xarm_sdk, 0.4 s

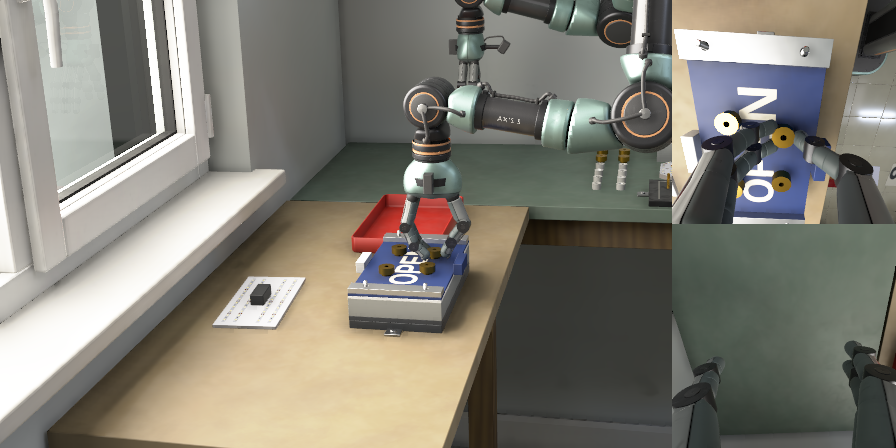R 436 -386 159, 0 0 -100, 0 100 0, 126, tips 0 -75 146, 12 74 147, -12 74 147. L 389 324 74, 0 0 -100, -100 0 0, 15, tips 0 18 145, 12 -15 146, -12 -13 146. Base. Camera 71 1970 664, 27 -91 -31, -96 -26 -5
right.set_servo_cartesian([435.6, -386.4, 158.7, 180.0, -0.2, -180.0])
right.set_gripper_position(850)
right.move_thumb(0.0, -74.9, 145.6)
right.move_index(11.5, 73.6, 146.7)
right.move_middle(-11.5, 73.6, 146.7)
left.set_servo_cartesian([388.8, 324.4, 74.2, -179.9, -0.2, -89.9])
left.set_gripper_position(100)
left.move_thumb(0.0, 17.8, 144.8)
left.move_index(11.5, -15.1, 146.4)
left.move_middle(-11.5, -13.1, 146.2)
base.move(0.0, 0.0, 0.0)

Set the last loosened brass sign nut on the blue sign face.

right.set_servo_cartesian([435.5, -386.3, 158.7, 180.0, -0.2, -180.0])
left.set_servo_cartesian([388.3, 324.4, 72.5, -179.9, -0.1, -89.7])
left.set_gripper_position(2)
left.move_thumb(0.0, 5.1, 140.1)
left.move_index(11.5, -5.8, 143.4)
left.move_middle(-11.5, -4.3, 143.0)
base.move(-0.2, 0.1, 0.0)
